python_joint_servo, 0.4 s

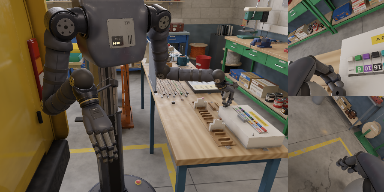R joints -7 14 -2 137 9 -91 11, 404 -232 242, 0 0 -100, 100 0 0, 96, tips 15 -12 123, 21 106 124, 4 106 125, -13 107 122, -28 104 102. L joints -17 16 40 98 -8 -74 59, 259 618 91, -1 0 -100, 1 -100 0, 17, tips 15 -29 124, 24 -60 125, 7 -62 125, -10 -43 55, -22 -42 50. Torso joints 933. Base. Camera 926 -438 664, -75 51 -41, 56 83 0
right.servo_j([-0.129, 0.248, -0.030, 2.386, 0.155, -1.592, 0.200])
right.gripper.move(0.096)
right.move_thumb(0.015, -0.012, 0.123)
right.move_index(0.021, 0.106, 0.124)
right.move_middle(0.004, 0.106, 0.125)
right.move_ring(-0.013, 0.107, 0.122)
right.move_little(-0.028, 0.104, 0.102)
left.servo_j([-0.290, 0.286, 0.691, 1.711, -0.146, -1.300, 1.032])
left.gripper.move(0.017)
left.move_thumb(0.015, -0.029, 0.124)
left.move_index(0.024, -0.060, 0.125)
left.move_middle(0.007, -0.062, 0.125)
left.move_ring(-0.010, -0.043, 0.055)
left.move_little(-0.022, -0.042, 0.050)
torso.move(0.933)
base.move(0.000, 0.000, 0.000)

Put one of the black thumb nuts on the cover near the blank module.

right.servo_j([-0.126, 0.247, -0.034, 2.385, 0.151, -1.594, 0.201])
left.servo_j([-0.285, 0.287, 0.690, 1.692, -0.145, -1.286, 1.033])
left.gripper.move(0.003)
left.move_thumb(0.015, -0.040, 0.121)
left.move_index(0.024, -0.056, 0.124)
left.move_middle(0.006, -0.055, 0.123)
left.move_ring(-0.010, -0.044, 0.055)
